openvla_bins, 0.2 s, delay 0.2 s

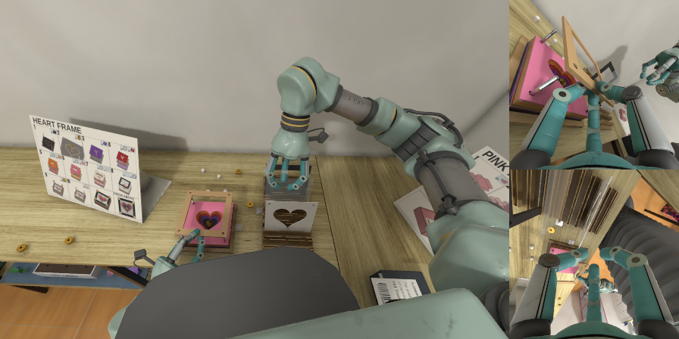R 75 33 526, -6 84 55, -10 54 -84, 22, tips 0 -19 147, 16 9 146, -16 9 147. L -166 188 591, 47 -71 52, -1 -60 -80, 0, tips 0 11 146, 4 -4 145, -6 -4 145. Base. Camera 668, 0 -65 -76

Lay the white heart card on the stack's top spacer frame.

132 138 139 133 129 126 39 128 128 128 128 128 128 128 128 128 128 128 128 128 128 128 42 128 128 128 128 128 128 128 128 128 128 128 128
